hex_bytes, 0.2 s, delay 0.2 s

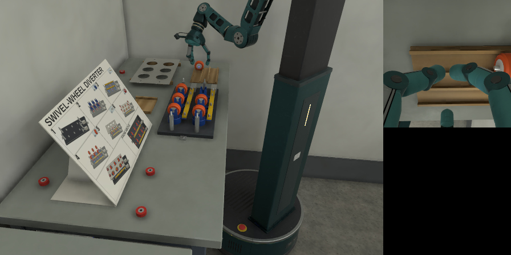R 16 541 1447, -4 100 2, 61 1 80, 44, tips 0 -12 152, 11 6 152, -58 34 153. Base. Camera 632, 0 55 84, 100 -1 0

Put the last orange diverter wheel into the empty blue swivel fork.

90A9628387FC79C7FDB3A800800800800800800800800800800800800
